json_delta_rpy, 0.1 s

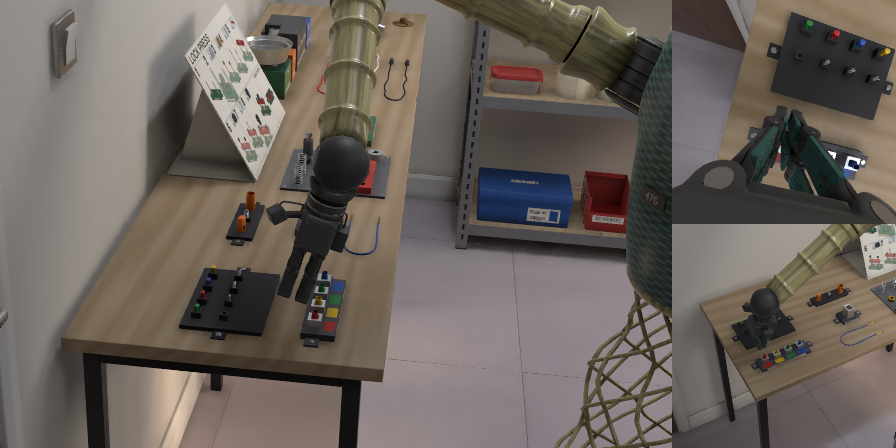R 748 -157 78, 24 -13 -96, -47 -88 0, 5. Base. Camera 1312 1313 962, -35 -83 -44, -93 37 5

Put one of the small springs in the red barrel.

{"arm": {"position": {"x": -3.0, "y": 1.1, "z": -0.4}}}
